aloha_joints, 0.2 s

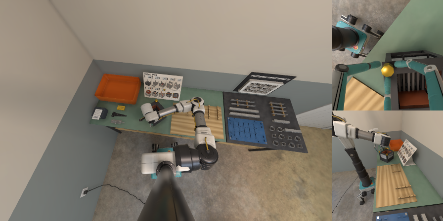R joints 69 13 -92 122 69 -95 111, 358 109 954, 0 0 -100, 100 -3 0, 37, tips 0 -25 200, 21 12 200, -22 13 200. Torso joints 473. Base. Camera 36 -8 1974, 39 -2 -92, -7 -100 0
[1.211, 0.224, -1.611, 2.132, 1.205, -1.659, 1.932, 0.21, 0.000, -0.025, 0.200, 0.021, 0.012, 0.200, -0.022, 0.013, 0.200, 0.473, 0.000, 0.000, 0.000]

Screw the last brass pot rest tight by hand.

[1.292, 0.224, -1.676, 2.135, 1.249, -1.580, 1.259, 0.21, 0.000, -0.024, 0.200, 0.021, 0.012, 0.200, -0.022, 0.013, 0.200, 0.473, 0.000, 0.000, 0.000]
